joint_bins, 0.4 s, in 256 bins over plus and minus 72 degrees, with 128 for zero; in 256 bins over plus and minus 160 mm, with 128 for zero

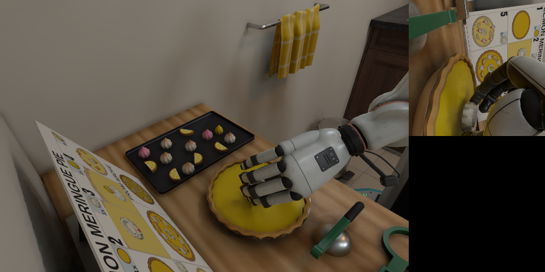R joints 21 24 124 43 -40 -64, 626 -325 919, 11 -74 -66, 99 2 14, 46, tips 20 33 177, 30 101 178, 6 99 178, -18 94 173, -39 97 155. Torso joints 517. Camera 991 -122 1370, -56 -57 -60, -68 73 -6

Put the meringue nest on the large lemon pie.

128 129 128 128 127 129 93 128 124 128 128 132 129 128 130 128 128 130 128 128 130 128 128
